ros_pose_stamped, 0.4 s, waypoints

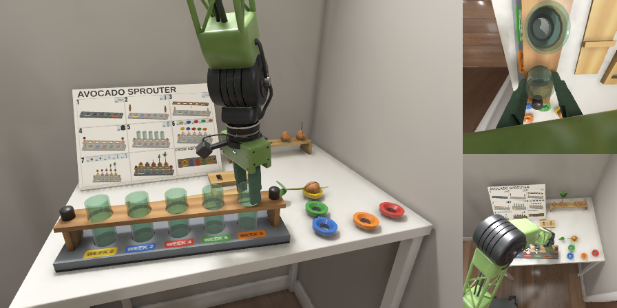R 745 2 92, 9 -5 -100, 50 86 0, 42. Base. Camera 310 -217 402, 79 47 -40, 51 -86 -1
pose: {position: {x: 0.7449, y: 0.0023, z: 0.0920}, orientation: {x: 0.261, y: 0.964, z: -0.013, w: 0.048}}
gripper: {position: 0.0424}
base: {forward: 0.0000, left: 0.0000, turn_left: 0.000}

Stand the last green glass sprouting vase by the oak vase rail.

pose: {position: {x: 0.7449, y: 0.0022, z: 0.0900}, orientation: {x: 0.261, y: 0.964, z: -0.012, w: 0.048}}
gripper: {position: 0.0575}
